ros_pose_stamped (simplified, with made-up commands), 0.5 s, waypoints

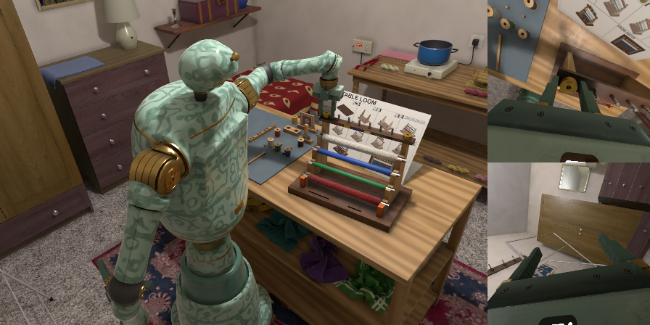R -229 -271 787, -80 45 40, -14 52 -85, 110. L 290 525 1068, 0 -1 -100, 100 -8 0, 38. Base. Camera 627 -808 1767, -40 73 -56, 90 44 -7
right_pose: {position: {x: -0.2292, y: -0.2706, z: 0.7865}, orientation: {x: -0.408, y: -0.362, z: 0.274, w: 0.792}}
right_gripper: {position: 0.1100}
left_pose: {position: {x: 0.2898, y: 0.5254, z: 1.0684}, orientation: {x: 0.734, y: 0.679, z: -0.003, w: 0.004}}
left_gripper: {position: 0.0382}
base: {forward: 0.0000, left: 0.0000, turn_left: 0.000}

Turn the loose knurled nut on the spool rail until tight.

right_pose: {position: {x: -0.2291, y: -0.2708, z: 0.7865}, orientation: {x: -0.409, y: -0.361, z: 0.275, w: 0.792}}
left_pose: {position: {x: 0.2896, y: 0.5252, z: 1.0684}, orientation: {x: 0.281, y: 0.960, z: -0.002, w: 0.001}}
